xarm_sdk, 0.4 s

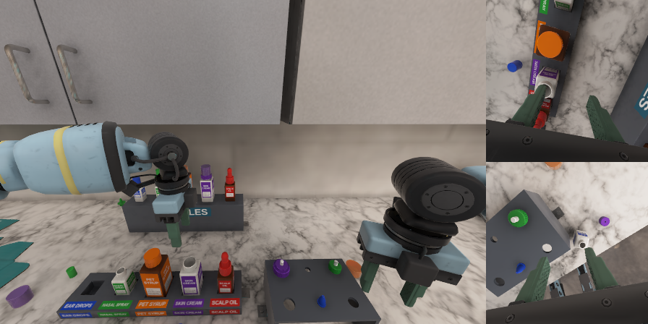R 396 -256 155, 0 -1 -100, -37 -93 1, 51. L 522 156 170, 1 0 -100, 100 3 1, 59. Base. Camera 201 2 471, 94 0 -34, 0 -100 0
right.set_servo_cartesian([396.3, -256.0, 155.3, 179.5, 0.1, -21.5])
right.set_gripper_position(393)
left.set_servo_cartesian([522.3, 156.1, 170.3, 179.7, 0.1, 91.6])
left.set_gripper_position(454)
base.move(0.0, 0.0, 0.0)

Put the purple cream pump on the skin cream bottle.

right.set_servo_cartesian([394.6, -257.9, 155.4, 179.6, 0.1, -21.6])
left.set_servo_cartesian([520.3, 153.8, 171.4, 179.6, 0.0, 91.5])
base.move(-30.6, -19.8, -9.3)
